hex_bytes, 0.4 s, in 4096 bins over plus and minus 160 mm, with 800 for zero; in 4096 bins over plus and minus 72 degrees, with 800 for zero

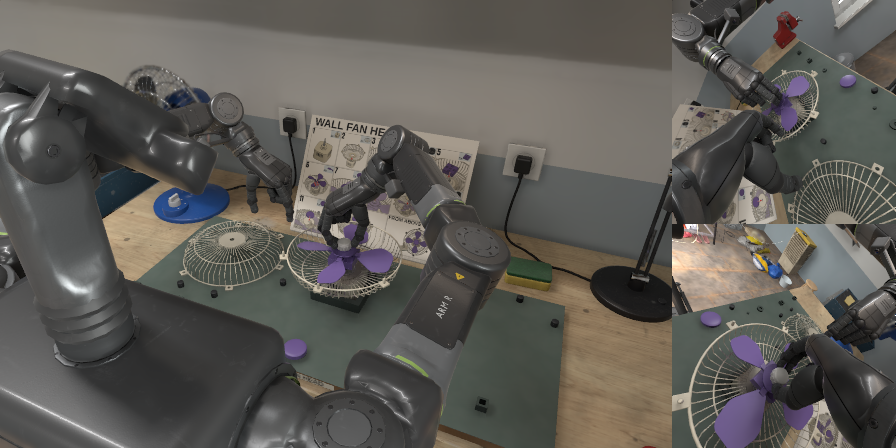R 14 565 792, 0 100 0, -100 0 4, 23, tips 15 28 124, 23 66 124, 6 66 124, -10 40 63, -21 39 57. L -139 543 868, 0 100 -1, -91 1 42, 48, tips 15 -4 125, 14 -89 126, 6 -44 74, -10 -40 66, -22 -39 59. Base. Camera 714, 0 55 83, 100 1 0

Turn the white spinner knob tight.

8077F2807801800A84ED480580D8057FF7EF8038007F17FC8027FE7CD8048097DF8037FC7FD800800800817800800800800800800800800800800800800800800800800800800
